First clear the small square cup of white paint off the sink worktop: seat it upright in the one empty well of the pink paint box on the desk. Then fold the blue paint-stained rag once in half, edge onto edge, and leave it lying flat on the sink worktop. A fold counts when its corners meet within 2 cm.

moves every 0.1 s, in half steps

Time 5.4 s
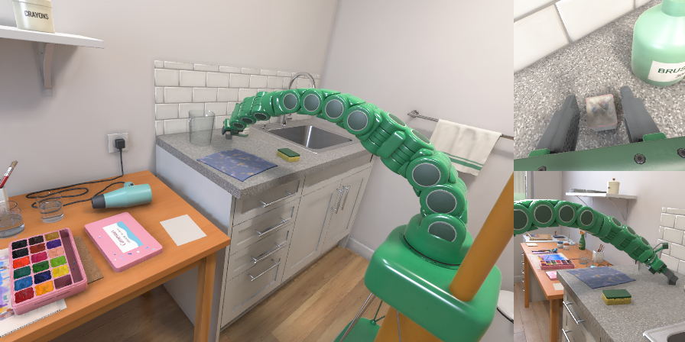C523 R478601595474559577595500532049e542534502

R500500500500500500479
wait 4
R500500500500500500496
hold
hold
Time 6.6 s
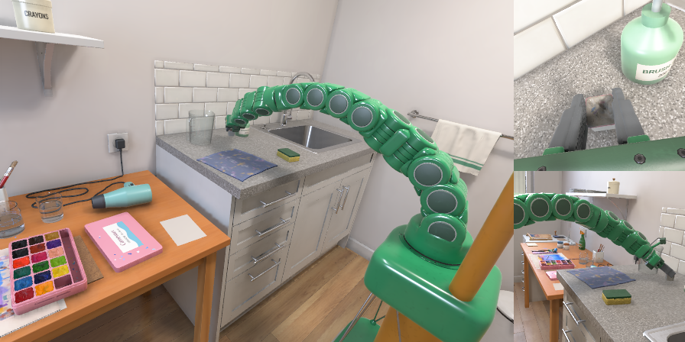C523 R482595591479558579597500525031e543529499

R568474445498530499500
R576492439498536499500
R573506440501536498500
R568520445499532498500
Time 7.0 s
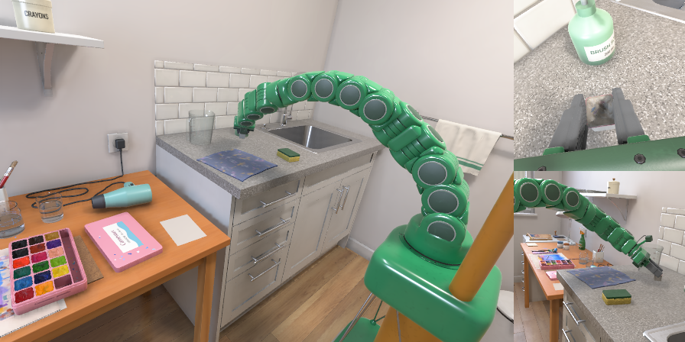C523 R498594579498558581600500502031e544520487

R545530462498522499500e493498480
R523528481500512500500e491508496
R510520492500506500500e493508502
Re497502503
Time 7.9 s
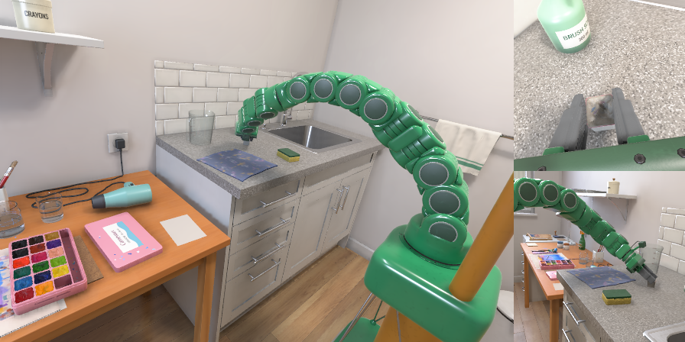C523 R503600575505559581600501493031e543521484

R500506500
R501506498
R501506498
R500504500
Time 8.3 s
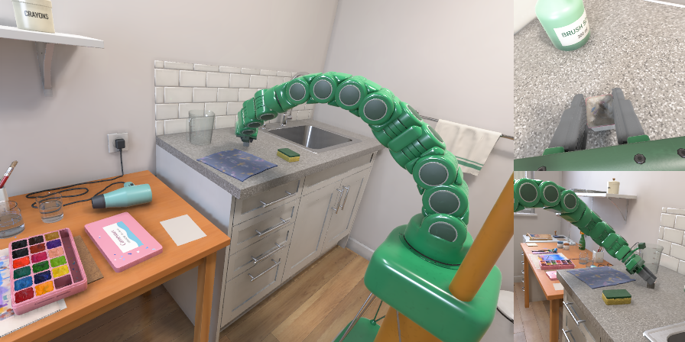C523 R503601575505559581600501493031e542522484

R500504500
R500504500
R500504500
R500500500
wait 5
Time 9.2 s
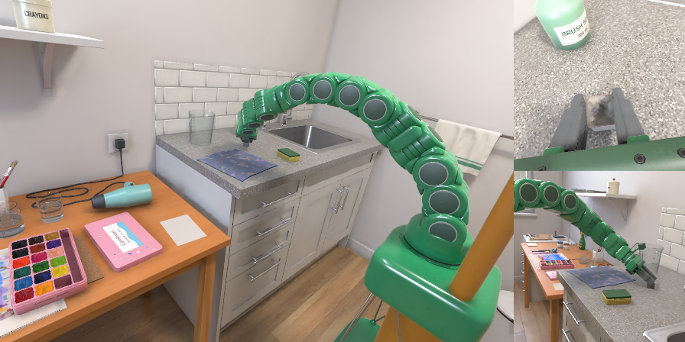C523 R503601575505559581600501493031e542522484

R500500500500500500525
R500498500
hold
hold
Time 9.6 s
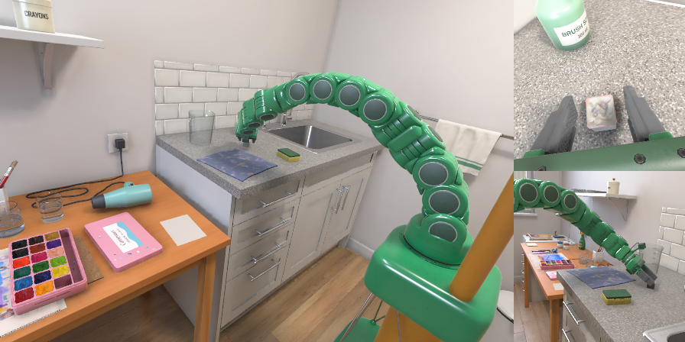C523 R503601575505559581600501493056e542522484

R500490500
R500472500
R500458500498492499500
R499458502498474499500
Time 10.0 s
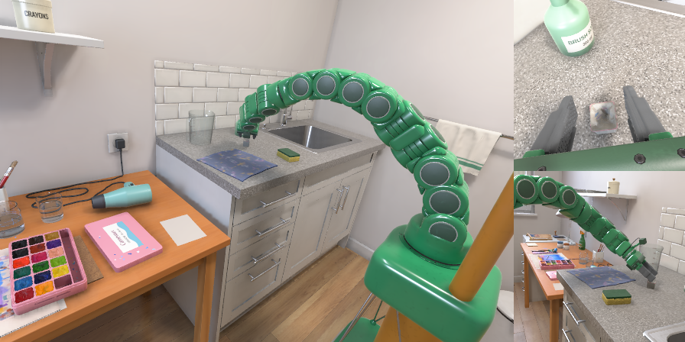C523 R502595575501559581600500499056e544518483

R497464503496454499503
R497480505494440498500
R496490501494434498500
R498494499495432497500
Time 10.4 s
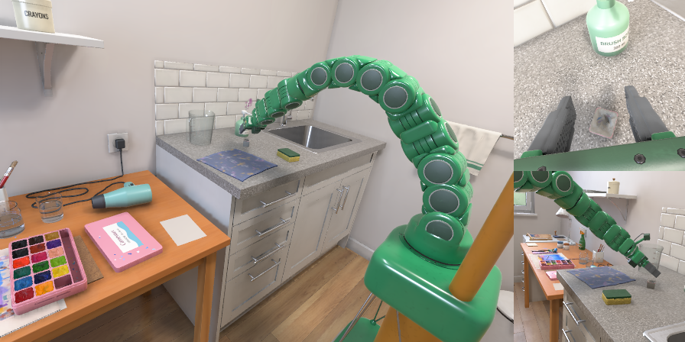C523 R502591575468562572591499541059e559508487

R501498496494438498503
R501494498498450501500
R500496500499462502500
R500500500500466500500
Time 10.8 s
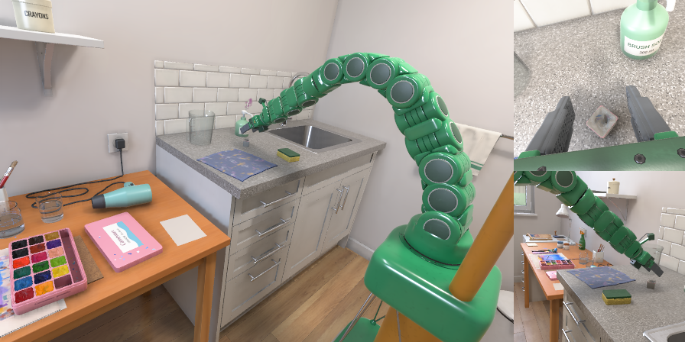C523 R501590575446563556572500570062e572504496

R501504496500462500500e554502555
R502506494499448502500e554510562
R502506494501438502503
R503506495501434504500
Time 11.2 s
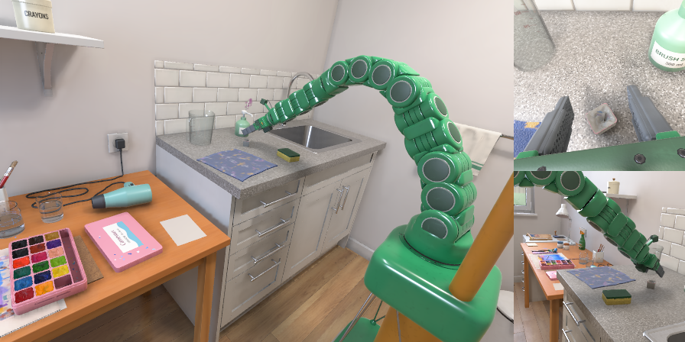C523 R501591573428561531539499592065e583506509

R504502493501436504500
R507500496501450504500
R505504495499466504500
R502500499499482504500
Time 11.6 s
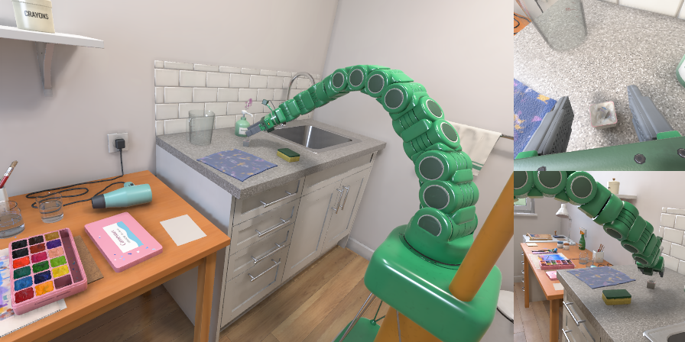C523 R502591572420560507508500600065e589511521

hold
hold
hold
hold
R494512498500500500494
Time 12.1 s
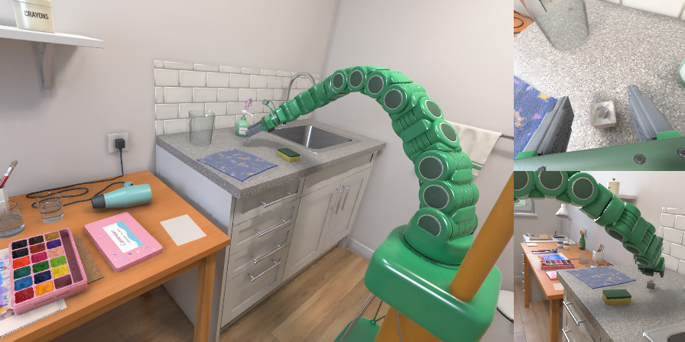C523 R503591572419559506507500600065e590512523

R492524498500500500490
R490532497
R492536500
R494532500
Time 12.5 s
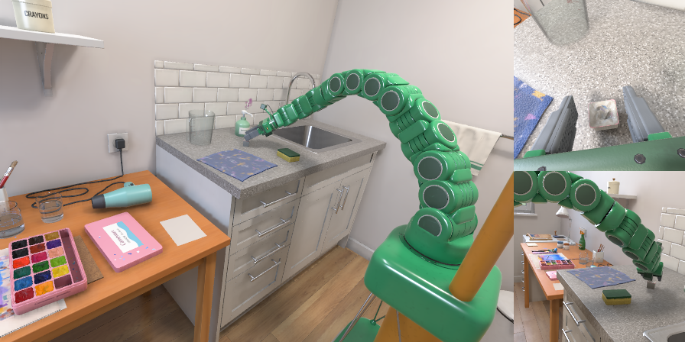C523 R501597572419559506507500600055e588517524

R496524501
hold
R500502500
hold
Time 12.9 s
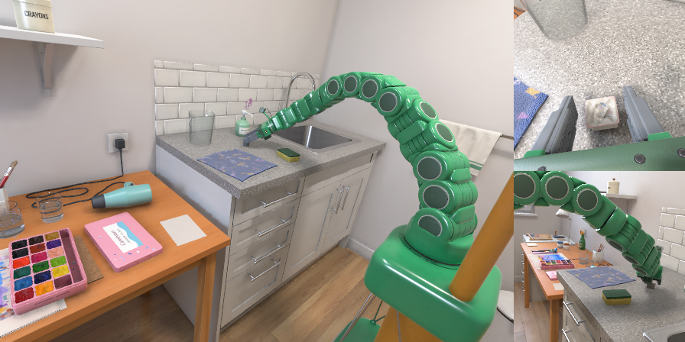C523 R500600572419559506507500600055e587519525

hold
R500500500500500500477
hold
hold
hold
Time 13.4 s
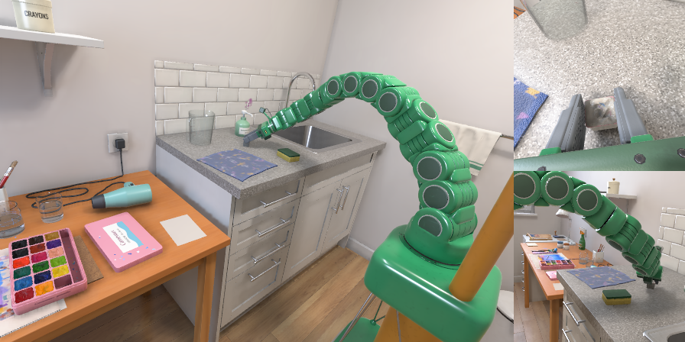C523 R500600572419559506507500600035e587519525

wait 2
R500482500
R501460498
R495436488
R488424474498498499500
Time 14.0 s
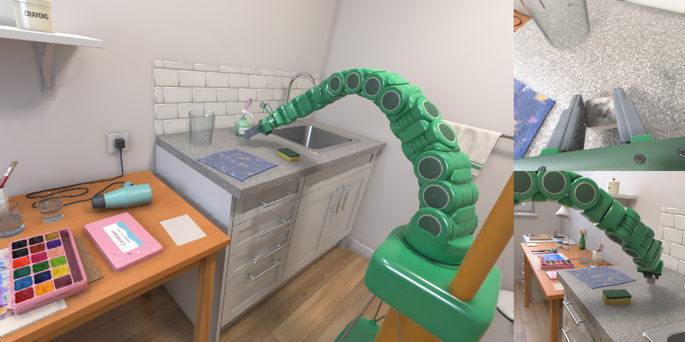C523 R500593571419559506507500600035e588513522

R473436445500494500500
R457458417500490500500
R448484398500488500500
R447496393500486500500e464482447
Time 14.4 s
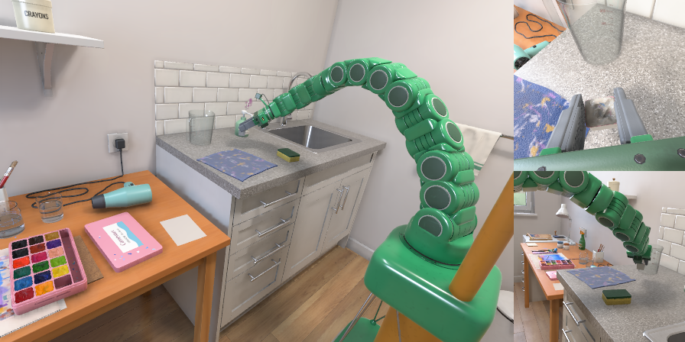C523 R492583555419559501501500600035e582505510

R447496391500486500500e466484448
R447498391500488500500e463486443
R449500394498488499500
R447500393498488499500
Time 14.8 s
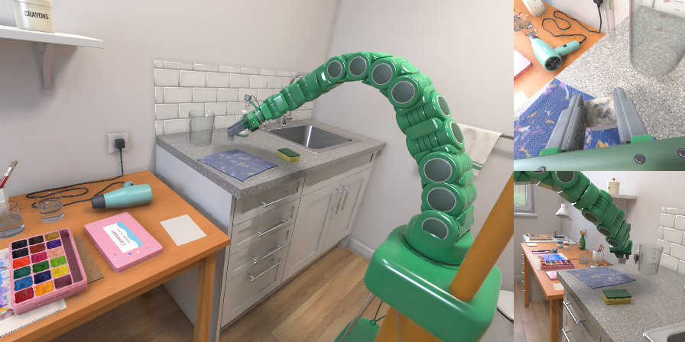C523 R480583530420559493491500600035e574502498

R446500395500488500500
R447500393500488500500
R447500391500488500500
R449500394500488500500
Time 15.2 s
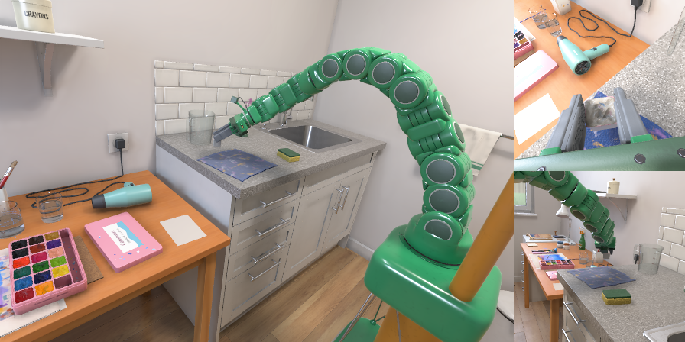C523 R469583507421559486483500599035e565501483

R449500392500488500500e463500443
R449500392500488500500
R447500391500488500500
R447502391498486499500
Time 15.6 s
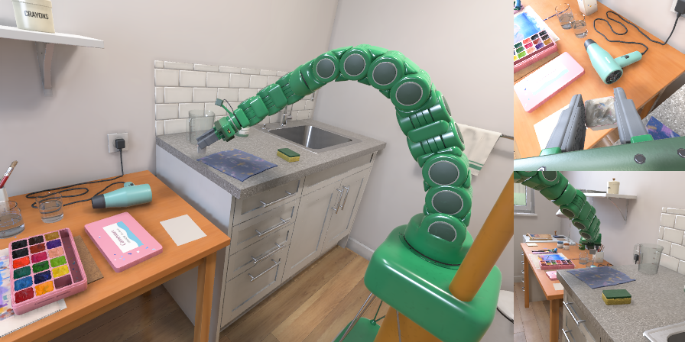C523 R458583483422559479474500597035e556501470

R449508392498486501500
R449510394499488502500
R449514394500488500500
R449518394500488500500e458522448
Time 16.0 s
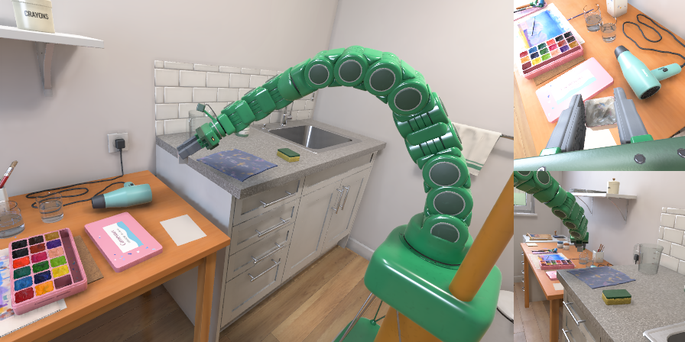C523 R447586459425560472465500594035e547505456

R448520396499488502500e459526452
R449524394499488502500e457532450
R450528396500490500500e457536450
R452532399500490500500e457540452
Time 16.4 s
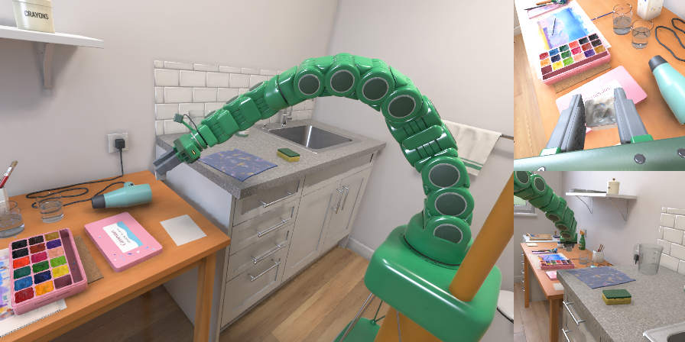C523 R436591436428560465457500590035e538511444

R451536401499490502500e455544457
R451540403499490502500
R453542403499488502500
R453544403499488502500
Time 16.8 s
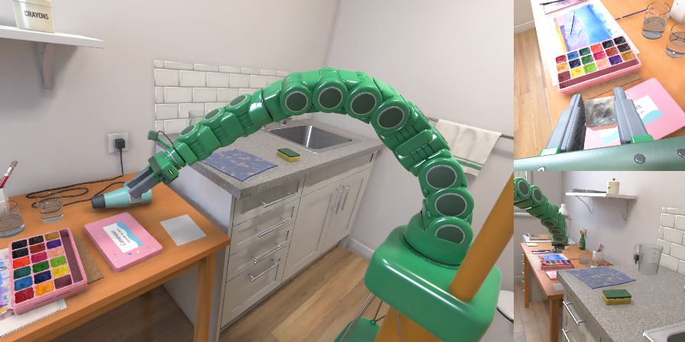C523 R425600414431559459449500586035e528522434

R454548406499490502500
R454550407499490502500
R455556410498490499500
R455554412499492502500
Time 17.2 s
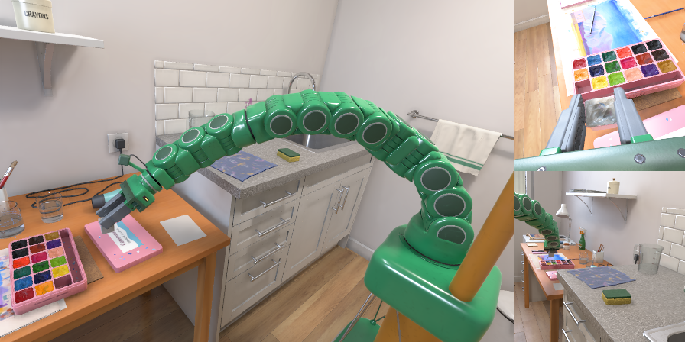C523 R416611393435560453442501582035e519537427

R457556417499492502500
R461548428499492502500
R472540449499494502500
R482526466
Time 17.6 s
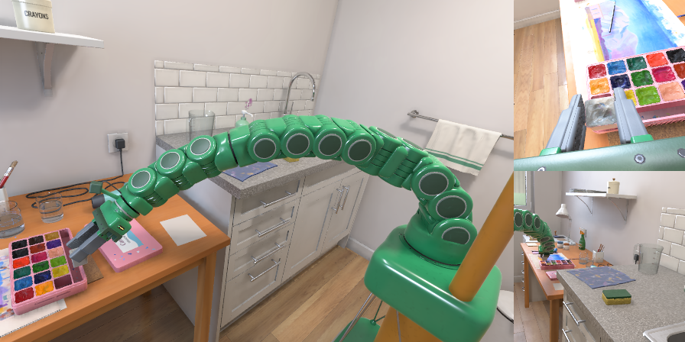C523 R408623376438560449437500578035e510552420

R489512485
hold
hold
hold
hold
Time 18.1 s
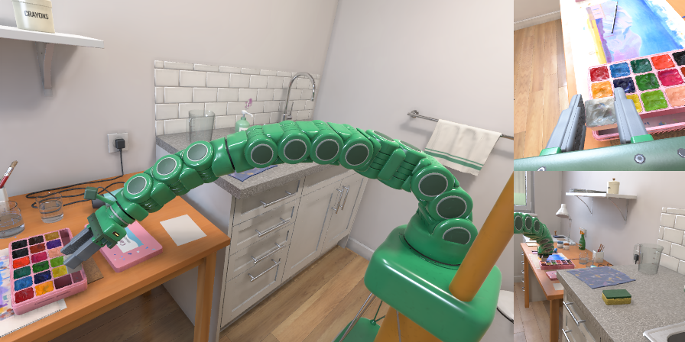C523 R407624374437559449437500578035e509554419

R493506494500498500500
R485514488
R479520484
R477522486499498502500
